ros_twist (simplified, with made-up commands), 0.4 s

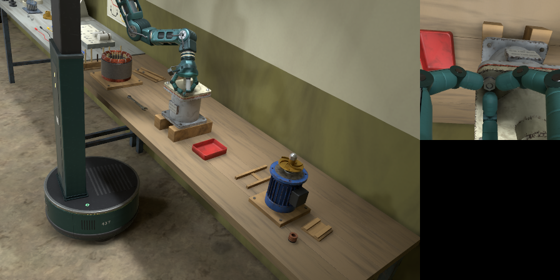R 284 -454 226, 0 1 -100, 25 97 1, 18, tips 0 -18 136, 14 8 136, -15 9 137. Base. Camera -478 -1921 986, 46 73 -51, 88 -46 13

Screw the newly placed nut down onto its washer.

twist: {linear: {x: 0.001, y: -0.002, z: 0.000}, angular: {x: -0.01, y: -0.01, z: 0.91}}
gripper: {position: 0.018}
thumb: {thumb_x: 0.000, thumb_y: 0.000, thumb_z: 0.000}
index: {index_x: 0.000, index_y: 0.000, index_z: 0.000}
middle: {middle_x: 0.000, middle_y: 0.000, middle_z: 0.000}
cmd_vel: {linear: {x: 0.000, y: 0.000}, angular: {z: 0.000}}
